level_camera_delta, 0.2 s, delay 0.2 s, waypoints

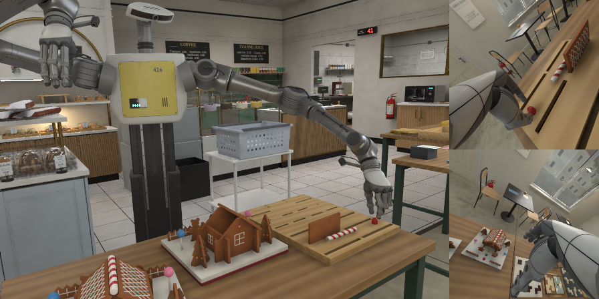R -386 -26 823, 0 100 0, 23 0 -97, 104, tips 9 -10 133, 25 112 135, 7 113 135, -11 113 131. L 492 436 1050, 0 100 -6, -9 6 99, 16, tips 15 -28 134, 16 -73 135, 7 -47 80, -11 -43 71. Base. Camera 1298, -1 19 98, 100 4 0

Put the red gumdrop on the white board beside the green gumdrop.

R500500500500500500500 L501518499501501500498t500498500i499500500m500500499r500500500 B500500500
